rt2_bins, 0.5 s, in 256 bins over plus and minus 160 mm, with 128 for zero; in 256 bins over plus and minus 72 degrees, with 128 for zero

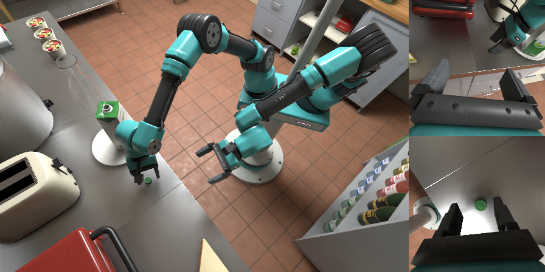R 712 -485 46, 33 25 -91, 63 -78 1, 58. L 649 -286 137, 59 -72 -36, -77 -64 0, 94. Camera 918 -245 808, -49 -10 -86, -29 96 5

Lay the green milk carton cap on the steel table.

0 76 165 188 119 140 127 1 128 128 128 128 128 128 0
